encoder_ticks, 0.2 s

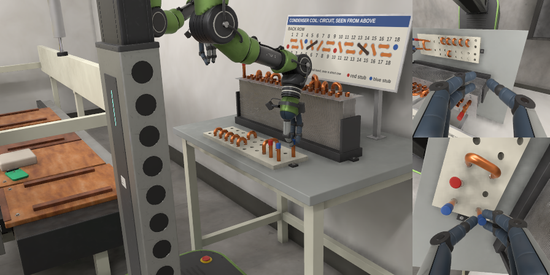R joints -7 -9 79 -11 -98 -22, 337 -200 73, 15 9 -98, 85 49 17, 7, tips 0 -14 146, 12 10 147, -12 9 147. L joints 27 -14 120 -20 -95 -120, 335 348 286, 0 -31 -95, 0 95 -31, 18, tips 0 18 145, 12 -17 147, -12 -17 147. Torso joints 834. Base. Camera -520 -1291 522, 43 86 -29, 88 -46 -7
1967,1943,2946,1922,938,1803,7,0,-14,146,12,10,147,-12,9,147,2354,1888,3413,1825,964,678,18,0,18,145,12,-17,147,-12,-17,147,834,0,0,2048

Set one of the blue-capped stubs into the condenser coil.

1967,1935,2971,1922,921,1799,0,0,-3,141,12,5,144,-12,4,144,2354,1888,3413,1825,964,678,18,0,18,145,12,-17,147,-12,-17,147,834,0,0,2048
